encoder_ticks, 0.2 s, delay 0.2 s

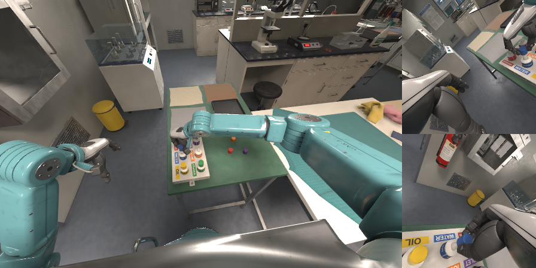R joints 70 19 -88 92 47 -53 34, 480 32 922, -1 0 -100, 69 73 0, 16, tips 15 30 125, 21 61 126, 4 61 125. L joints 13 26 -3 144 22 -110 24, 379 254 1020, 0 0 -100, -100 0 0, 96, tips 15 12 123, 21 -106 124, 4 -106 125. Torso joints 374. Base. Head -8 50. Camera 123 -11 1426, 64 -9 -77, -14 -99 0
2843,2265,1051,3096,2581,1444,2438,16,15,30,125,21,61,126,4,61,125,2192,2340,2008,3685,2296,797,2321,96,15,12,123,21,-106,124,4,-106,125,374,0,0,2048,1958,2616

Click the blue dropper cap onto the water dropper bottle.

2836,2266,1049,3092,2573,1451,2438,1,17,40,122,20,52,123,5,58,124,2192,2340,2009,3685,2296,797,2321,96,15,12,123,21,-106,124,4,-106,125,374,0,0,2048,1956,2616
